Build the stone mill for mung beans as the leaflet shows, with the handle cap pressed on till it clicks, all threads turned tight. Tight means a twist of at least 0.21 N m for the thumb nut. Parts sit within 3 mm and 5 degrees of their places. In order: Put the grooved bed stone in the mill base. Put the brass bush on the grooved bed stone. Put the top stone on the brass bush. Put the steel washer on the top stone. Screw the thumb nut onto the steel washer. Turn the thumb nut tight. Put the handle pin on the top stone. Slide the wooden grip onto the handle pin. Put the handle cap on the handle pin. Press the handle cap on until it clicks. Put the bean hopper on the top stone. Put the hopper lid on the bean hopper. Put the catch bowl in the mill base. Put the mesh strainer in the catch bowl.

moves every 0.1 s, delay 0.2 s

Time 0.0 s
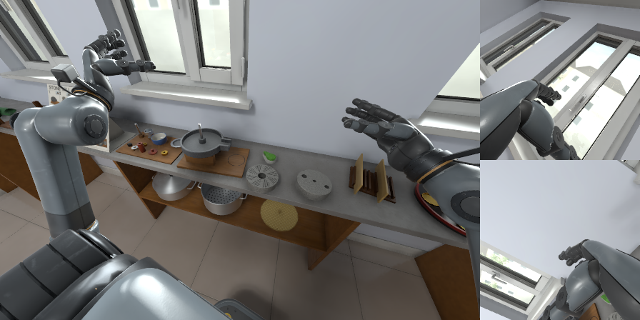C542 R564540328418485555554508584096t517487622i529606624m506607625r482607621e604608220 L439517363562484576576538446096t517513622i529394624m506393625r482393621e414613272 E527542

hold
R500499500 L500499500
R500495500e500495500 L500495500e500495500
R500491500e500490499 L500490500e500490499
R500486499e500486499 L500486499e500486499
R500483499e500483500 L500483499e500483499
R500478500e501479501 L500478500e500479502
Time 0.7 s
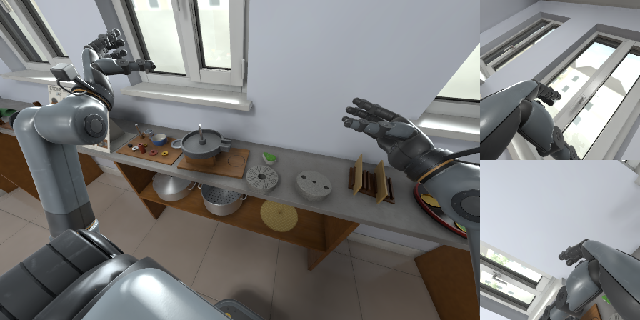C542 R564540328418485555554508584096t517487622i529606624m506607625r482607621e604608220 L439517363562484576576538446096t517513622i529394624m506393625r482393621e414613273 E527542

R500475500e502477503 L500475500e499477504
R500476500e501478502 L500476500e499478503
R500477500e500479501 L500477500e499479502
R500479500e500479501 L500479500e500479500
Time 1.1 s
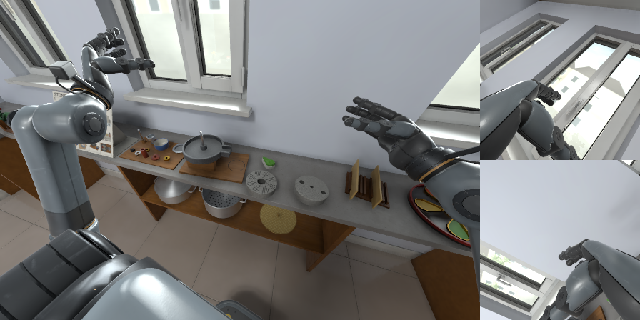C542 R564539328418485555554508584096t517487622i529606624m506607625r482607621e605608220 L439516363562484576576538446096t517513622i529394624m506393625r482393621e414612274 E527542

R500480500e500480500 L500480500e500480499
R500479500e500479500 L500480500e500480500
R500480500e500480500 L500481500e501481499
R500480500e500480500 L500480500e500480500
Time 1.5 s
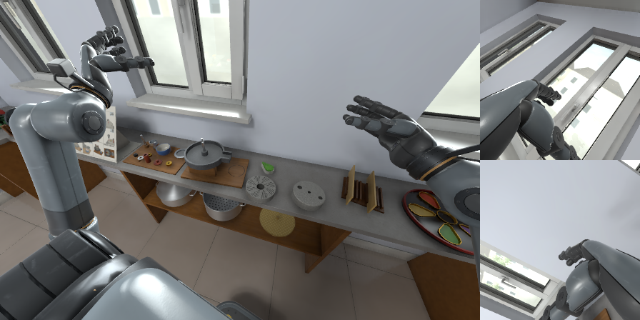C542 R564538328418485555554508584096t517487622i529606624m506607625r482607621e605607221 L439515363562484576576538446096t517513622i529394624m506393625r482393621e414612274 E527542

R500481500e500481499 L500480500e500480500
R500480500e500480500 L500479500e500480500
R500480500e500480499 L500480499e501480499
R500479499e500480500 L500480499e500480499
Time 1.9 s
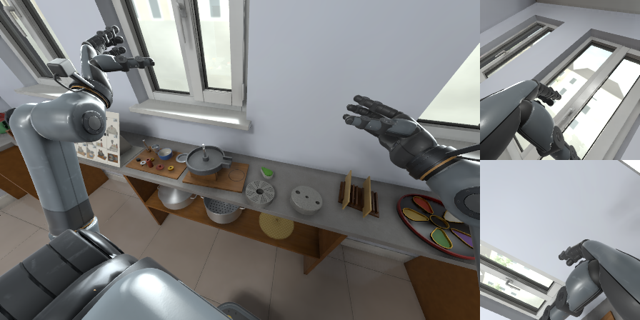C542 R564538328418485555554508584096t517487622i529606624m506607625r482607621e605607221 L439515363562484576576538446096t517513622i529394624m506393625r482393621e414612274 E527542

R500480499e500481500 L500481500e500480499
R500480500e500480500 L500480500e500480501
R500481500e500481500 L500481500e501481500
R500481500e500481500 L500480500e500481500
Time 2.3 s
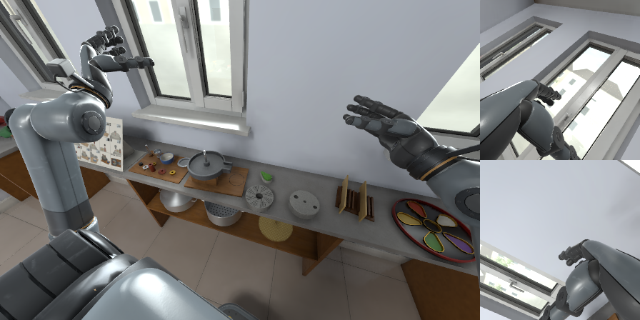C542 R564538328418485555554508584096t517487622i529606624m506607625r482607621e605607221 L439515363562484576576538446096t517513622i529394624m506393625r482393621e414612274 E527542

R500480500e500480500 L500480500e500480500
R500481500e500480499 L500481500e500480499
R500480500e499480499 L500481500e500480499
R500479500e499480500 L500479500e500480500
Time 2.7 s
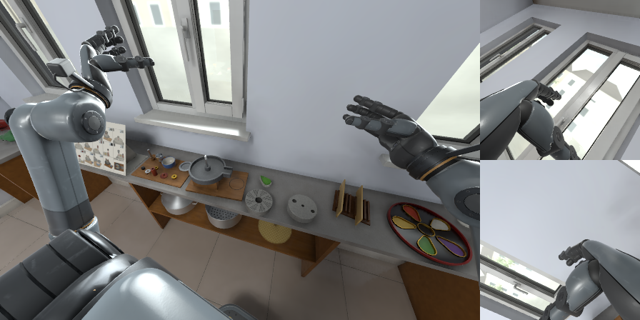C542 R564538328418485555554508584096t517487622i529606624m506607625r482607621e605607221 L439515363562484576576538446096t517513622i529394624m506393625r482393621e414612274 E527542

R500478500e500479500 L500478500e500479501
R500479500e500479500 L500479500e500480500
R500482500e499480498 L500481499e501481498
R500486499e498483496 L500485499e502483494
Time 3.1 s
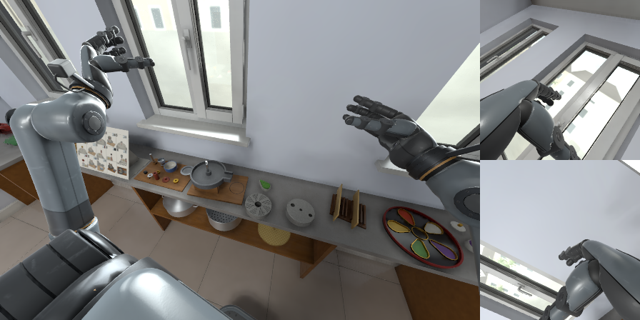C542 R564538328418485555554508584096t517487622i529606624m506607625r482607621e605607221 L439515363562484576576538446096t517513622i529394624m506393625r482393621e414612274 E527542

R501490499e498487496 L500490500e502487495
R500494500e499494499 L500495500e501494498
hold
hold
